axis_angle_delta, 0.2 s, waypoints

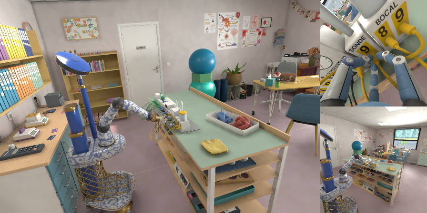R 702 -95 910, 90 -9 -42, -43 -31 -85, 10, tips 0 -9 144, 15 6 145, -11 9 146. Base. Camera 268 -1501 1660, 21 91 -36, 96 -25 -8

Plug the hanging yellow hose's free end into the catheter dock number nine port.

position: 0.5 -0.2 -0.1; rotation: 1.00 0.04 0.01 16.7; gripper: 2.0; thumb: 0.0 2.1 -1.3; index: -3.2 -1.5 -2.4; middle: 3.0 -1.9 -2.4
base: 0.0 0.0 0.0
